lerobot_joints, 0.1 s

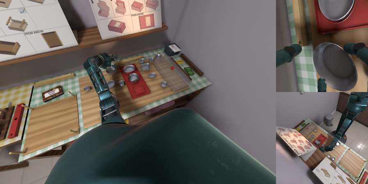R joints 14 43 76 -48 -66 -136, 657 -278 111, 25 -43 -87, -42 76 -50, 86, tips 0 -50 152, 45 26 152, -45 26 153. Torso joints 532. Base. Head -42 59. Camera 80 -46 651, 38 -35 -85, -68 -74 0
{"j1.pos": 14.3, "j2.pos": 43.1, "j3.pos": 75.6, "j4.pos": -47.9, "j5.pos": -66.2, "j6.pos": -135.7, "grip.pos": 59, "thumb_x.pos": 0.0, "thumb_y.pos": -50.0, "thumb_z.pos": 152.0, "index_x.pos": 45.3, "index_y.pos": 26.2, "index_z.pos": 152.5, "middle_x.pos": -45.3, "middle_y.pos": 26.1, "middle_z.pos": 152.6, "t1.pos": 531.9, "forward.pos": 0.0, "left.pos": 0.0, "turn_left.pos": 0.0, "pan.pos": -42.5, "tilt.pos": 58.7}

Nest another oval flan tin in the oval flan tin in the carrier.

{"j1.pos": 17.2, "j2.pos": 46.0, "j3.pos": 69.7, "j4.pos": -53.6, "j5.pos": -68.9, "j6.pos": -129.7, "grip.pos": 49, "thumb_x.pos": 0.0, "thumb_y.pos": -50.2, "thumb_z.pos": 152.1, "index_x.pos": 36.5, "index_y.pos": 21.3, "index_z.pos": 151.5, "middle_x.pos": -36.5, "middle_y.pos": 21.3, "middle_z.pos": 151.7, "t1.pos": 531.9, "forward.pos": -0.1, "left.pos": 0.0, "turn_left.pos": 0.0, "pan.pos": -42.5, "tilt.pos": 58.7}
